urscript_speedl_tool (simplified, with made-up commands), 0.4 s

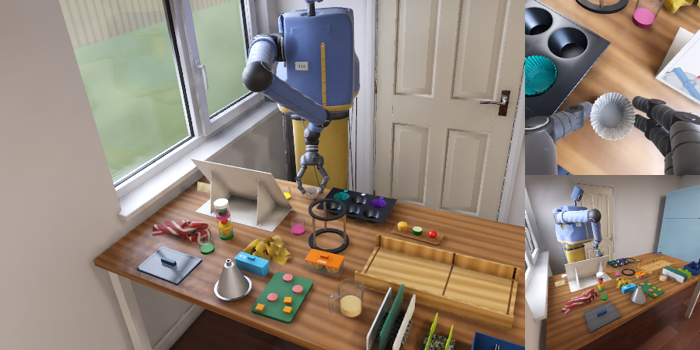R 121 1084 1822, -9 87 -49, -100 -8 4, 59, tips 0 -41 177, 15 39 178, -15 41 178. Base. Camera 1132, -5 47 88, 99 10 0

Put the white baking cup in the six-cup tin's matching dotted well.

speedl(in_tool([0.082, -0.081, -0.061, 0.11, 0.02, -0.22]), a=5)
rq_move(163)
set_thumb([0.000, 0.000, 0.000])
set_index([0.000, 0.000, 0.000])
set_middle([0.000, 0.000, 0.000])
set_base([0.000, 0.000, 0.000])
